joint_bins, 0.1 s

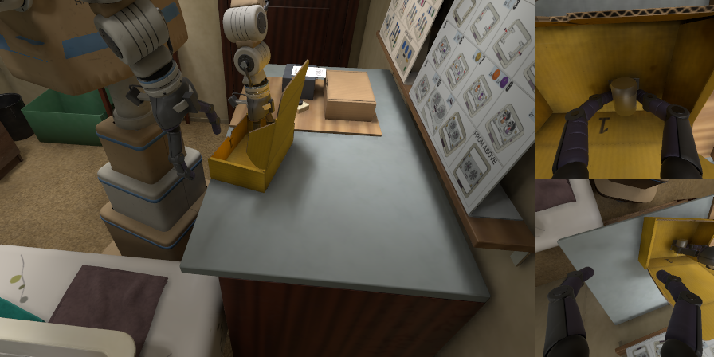R joints 108 41 -105 109 -65 10 66, 413 -207 181, 12 27 -95, -8 96 26, 94, tips 0 -54 147, 0 56 147. L joints 95 -9 -125 76 -56 3 92, 417 51 27, 14 1 -99, -8 100 0, 28, tips 0 23 145, 0 -22 146. Torso joints 518. Base. Camera 727 -579 535, -32 67 -67, 90 44 1

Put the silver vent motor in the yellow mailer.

128 128 128 128 128 128 128 255 128 126 127 128 128 128 128 128 128 128 128 128 128 27 128 128 128 128 128 128 128 128 128 128
